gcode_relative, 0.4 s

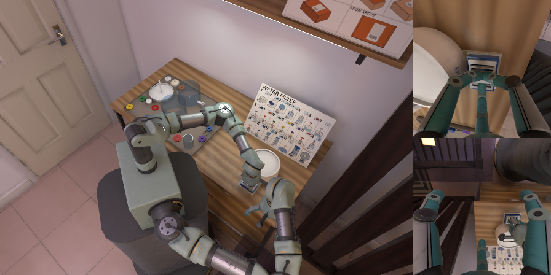R 403 -250 238, 0 0 -100, 0 100 0, 142, tips 0 -82 147, 71 41 147, -71 41 147. L 467 -16 47, 12 11 -99, -45 -88 -16, 5, tips 0 10 145, 7 -2 146, -13 -7 147. Base. Camera 68 -513 1268, 19 56 -81, 94 -35 -2

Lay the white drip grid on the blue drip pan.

T2 G91 G1 X0.8 Y0.3 Z-2.6 A0.0 B1.4 C0.0 S0.0
